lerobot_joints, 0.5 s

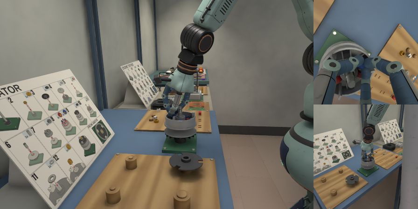R joints -23 13 128 -47 18 129, 421 136 111, 37 -3 -93, 40 -90 19, 4, tips 0 -13 146, 4 2 143, -12 7 146. Torso joints 287. Base. Camera 97 789 342, 48 -83 -27, -87 -49 -4
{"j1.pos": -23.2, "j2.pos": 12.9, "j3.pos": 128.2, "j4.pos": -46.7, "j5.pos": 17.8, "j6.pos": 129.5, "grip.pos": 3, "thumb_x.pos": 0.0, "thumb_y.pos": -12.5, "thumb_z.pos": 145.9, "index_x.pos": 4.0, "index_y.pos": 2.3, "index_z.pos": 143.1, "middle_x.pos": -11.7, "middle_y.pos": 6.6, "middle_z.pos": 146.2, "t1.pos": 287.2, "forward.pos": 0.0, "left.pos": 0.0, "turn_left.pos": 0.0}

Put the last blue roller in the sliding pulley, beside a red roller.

{"j1.pos": -23.1, "j2.pos": 13.7, "j3.pos": 128.5, "j4.pos": -49.1, "j5.pos": 17.0, "j6.pos": 132.0, "grip.pos": 0, "thumb_x.pos": 0.0, "thumb_y.pos": -2.3, "thumb_z.pos": 141.1, "index_x.pos": 2.6, "index_y.pos": 1.1, "index_z.pos": 142.0, "middle_x.pos": -1.9, "middle_y.pos": -6.9, "middle_z.pos": 138.0, "t1.pos": 287.2, "forward.pos": 0.0, "left.pos": 0.0, "turn_left.pos": 0.0}
